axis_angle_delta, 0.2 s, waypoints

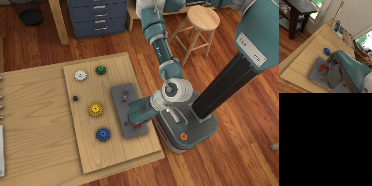R 567 41 64, -1 -1 -100, 98 -20 -1, 4, tips 18 33 107, 18 59 108, 6 45 62, -10 42 56, -22 42 51. Base. Camera 761 212 771, -33 -35 -88, -87 47 14

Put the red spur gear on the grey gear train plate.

position: 0.0 0.0 -0.2; rotation: 0.45 -0.89 -0.07 0.1; gripper: 0.0; thumb: 0.0 0.6 -0.3; index: 0.1 -0.6 -0.3; middle: 0.0 -0.1 0.1; ring: 0.0 0.0 0.1; little: 0.1 -0.1 0.1
base: 0.0 0.0 0.0
